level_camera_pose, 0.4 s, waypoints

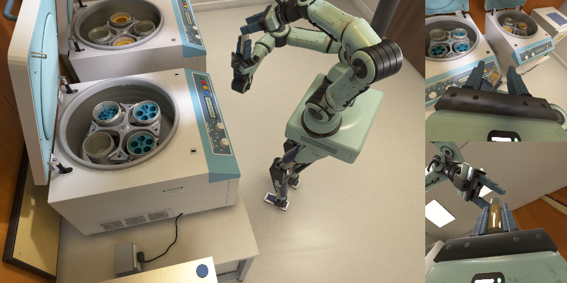R 120 665 932, 0 -100 0, -52 0 85, 27. L 123 602 930, -78 53 33, 39 0 92, 50. Camera 1822, 0 82 58, 100 0 0
R530666483500400500448500585027 L531650483422553533539500592050

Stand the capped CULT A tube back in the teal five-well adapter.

R530666483500400500448500585021 L531645481421553532537500593050
